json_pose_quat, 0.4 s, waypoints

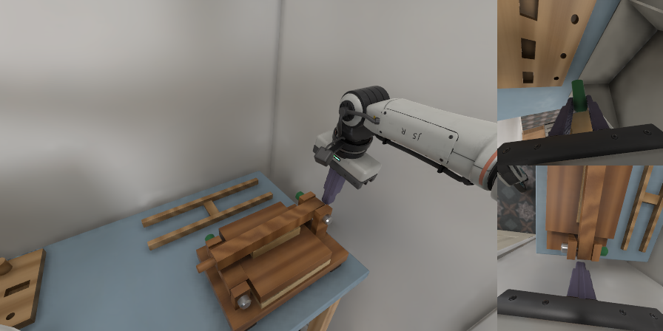R 617 62 142, 19 7 -98, 52 84 16, 0. L -80 641 105, -72 -19 -67, 0 -96 28, 32. Base. Camera 148 41 529, 73 38 -56, 47 -89 0
{"right": {"position": [0.617, 0.062, 0.142], "rotation": [0.080, 0.275, 0.956, 0.061], "gripper": 0.000}, "left": {"position": [-0.080, 0.641, 0.105], "rotation": [0.128, 0.912, -0.055, -0.386], "gripper": 0.032}, "base": [0.000, 0.000, 0.000]}

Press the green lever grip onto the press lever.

{"right": {"rotation": [0.080, 0.271, 0.957, 0.062]}, "left": {"position": [0.022, 0.535, 0.121], "rotation": [0.254, 0.928, -0.096, -0.256], "gripper": 0.000}}
